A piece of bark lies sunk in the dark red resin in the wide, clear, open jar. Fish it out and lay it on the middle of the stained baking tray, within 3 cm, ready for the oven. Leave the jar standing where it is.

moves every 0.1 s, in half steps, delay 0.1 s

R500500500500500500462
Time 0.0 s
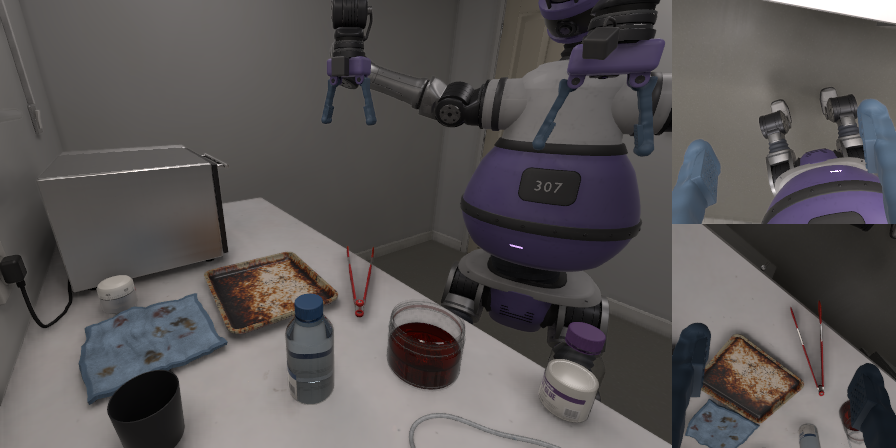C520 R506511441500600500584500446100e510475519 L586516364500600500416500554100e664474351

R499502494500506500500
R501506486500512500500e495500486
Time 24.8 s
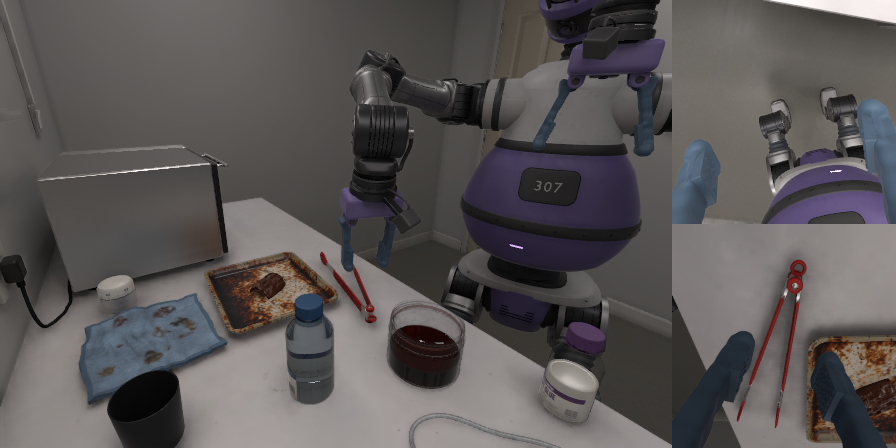C520 R510563373496599517403500478044e521488440 L586516364500600500416500554100e664474351

hold
hold
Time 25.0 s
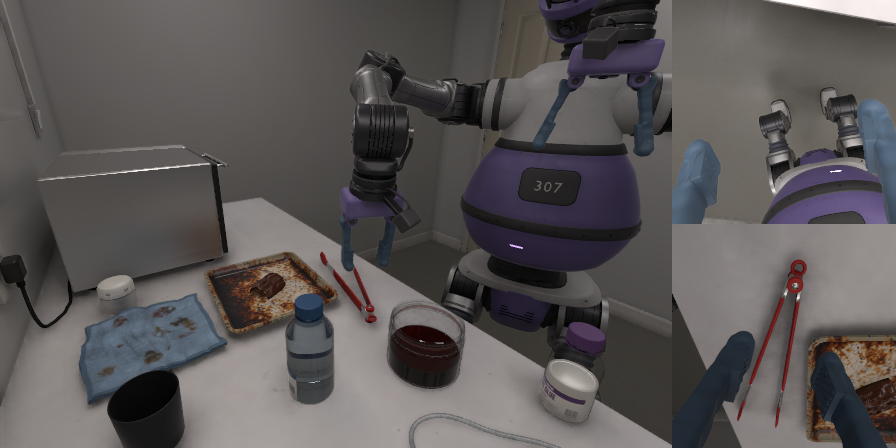C520 R510563373496599517403500478044e521488440 L586516364500600500416500554100e664474351

hold
hold
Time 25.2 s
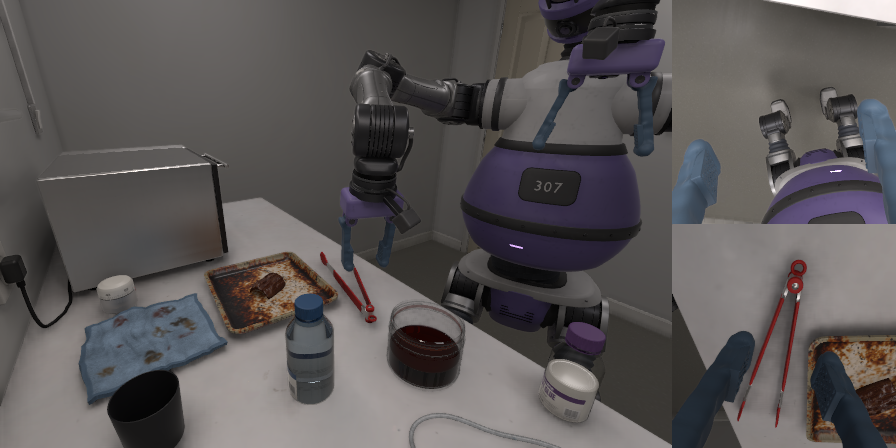C520 R510563373496598517403500478044e521488440 L586516364500600500416500554100e664474351

hold
hold
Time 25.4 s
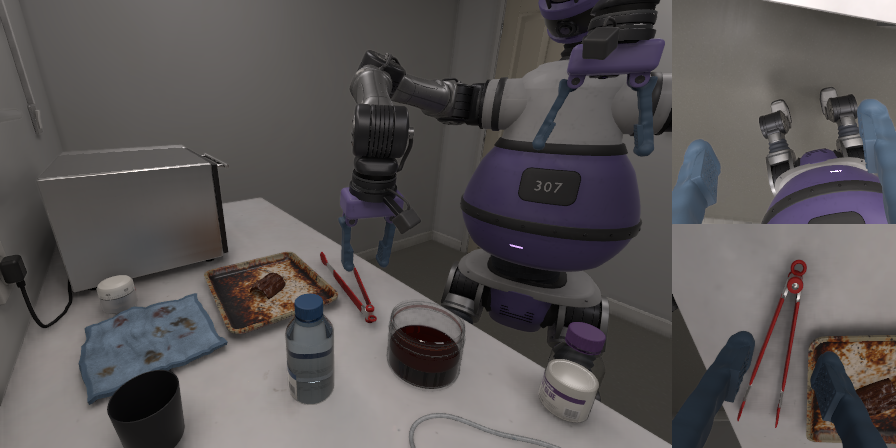C520 R510563373496598517403500478044e521488440 L586516364500600500416500554100e664474351

hold
hold
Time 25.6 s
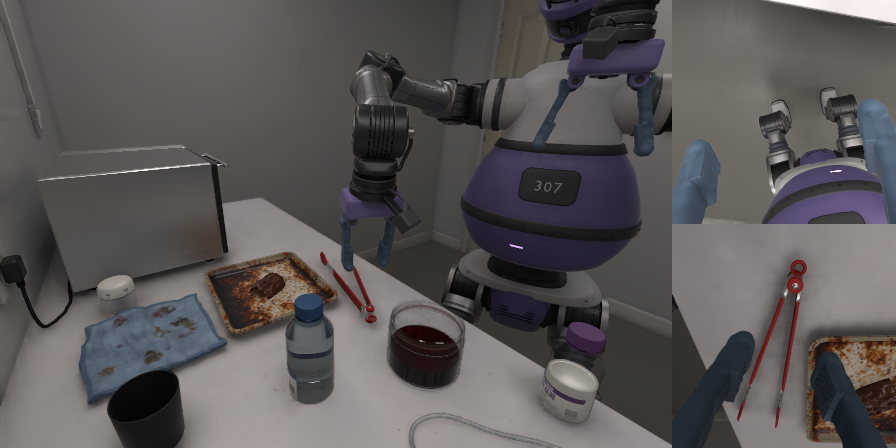C520 R510563373496598517403500478044e521488440 L586516364500600500416500554100e664474351

done
